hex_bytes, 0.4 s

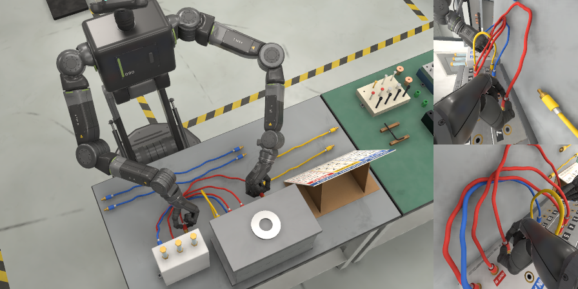R -126 1682 584, -4 61 -79, 79 50 35, 3, tips 21 34 107, 19 59 108, 6 45 63, -10 43 56, -22 42 51. L 157 1683 715, 30 71 -64, 90 0 43, 3, tips 22 -33 106, 18 -58 107, 6 -45 63, -10 -43 56, -22 -42 51. Base. Camera 1745, -1 87 49, 100 1 0

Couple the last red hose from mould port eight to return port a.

80A7F982A7EB8047DEFFF7F879B8307F185F8448008008008008008007FB8017F07F58018298077FB80CFFF800800800800800800800800800800800800800800800800800800
